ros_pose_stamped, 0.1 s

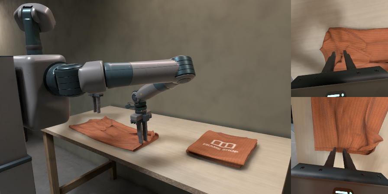R 501 -210 33, 7 0 -100, 100 -1 7, 28. L 608 336 101, 0 0 -100, -1 -100 0, 34. Base. Camera -355 -938 503, 76 62 -19, 63 -78 -3
right_pose: {position: {x: 0.5006, y: -0.2095, z: 0.0334}, orientation: {x: 0.710, y: 0.704, z: 0.024, w: 0.024}}
right_gripper: {position: 0.0280}
left_pose: {position: {x: 0.6076, y: 0.3356, z: 0.1009}, orientation: {x: -1.000, y: 0.006, z: 0.001, w: 0.000}}
left_gripper: {position: 0.0340}
base: {forward: 0.0000, left: 0.0000, turn_left: 0.000}

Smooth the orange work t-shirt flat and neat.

right_pose: {position: {x: 0.5126, y: -0.2061, z: 0.0586}, orientation: {x: 0.700, y: 0.713, z: 0.011, w: 0.018}}
right_gripper: {position: 0.0277}
left_pose: {position: {x: 0.6074, y: 0.3357, z: 0.1011}, orientation: {x: -1.000, y: 0.006, z: 0.001, w: 0.000}}
base: {forward: 0.0000, left: -0.0001, turn_left: 0.000}
